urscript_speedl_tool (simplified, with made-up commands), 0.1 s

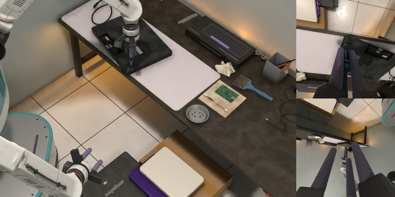R -162 1422 860, 23 57 79, -70 66 -27, 48. L -37 1455 1414, 0 100 0, -92 0 40, 17. Camera 1582, 2 78 62, 100 -3 0

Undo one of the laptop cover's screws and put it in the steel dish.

right: speedl(in_tool([0.000, 0.000, 0.000, 0.00, 0.00, 0.00]), a=5)
right: rq_move(149)
left: speedl(in_tool([0.000, 0.000, 0.000, -0.01, 0.01, 2.06]), a=5)
left: rq_move(254)
